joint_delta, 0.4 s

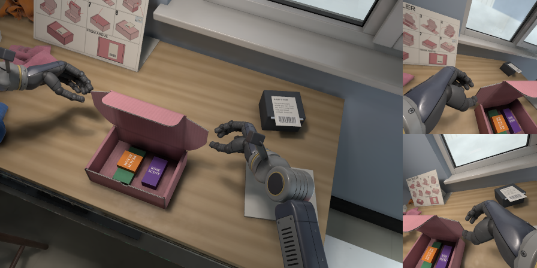R joints 65 66 -85 95 92 -40 38, 552 -142 173, 1 81 -59, 100 -3 -2, 24, tips 15 28 125, 23 66 125, 6 67 125, -10 40 66, -22 40 59. L joints 76 87 -104 95 134 -24 10, 535 227 171, 9 -80 -59, -99 -12 2, 24, tips 15 -28 124, 21 -66 126, 4 -66 125, -12 -67 121, -27 -68 109. Torso joints 528. Base. Camera 122 -223 807, 55 16 -82, 38 -92 8

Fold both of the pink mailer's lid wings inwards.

R498500502496502498501499t500500499i500501500m500499500r500500500l500499499 L498505494504498512514500t500499500i500500500m500501500r500500500l500500500 B500500500
